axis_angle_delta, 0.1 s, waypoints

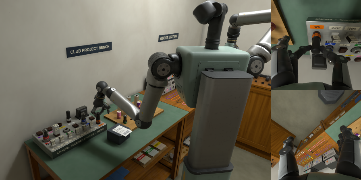R 416 -338 501, 0 0 -100, 0 100 0, 126, tips 0 -75 145, 23 74 147, 0 74 147, -23 74 147. L 421 560 133, 21 15 -97, -63 78 -2, 19, tips 0 19 143, 23 -78 145, 0 -17 145, -23 -81 144. Base. Camera -843 501 845, 91 -14 -38, -14 -99 4

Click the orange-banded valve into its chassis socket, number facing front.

right position: 0.0 0.0 0.0; rotation: 0.46 -0.87 -0.17 0.1
left position: 0.1 0.0 0.4; rotation: 0.97 -0.22 0.11 0.2; gripper: 0.7; thumb: 0.0 0.1 -0.1; index: 0.0 0.0 0.0; middle: 0.0 -0.1 0.1; ring: 0.0 0.0 0.0
base: 0.0 0.0 0.0
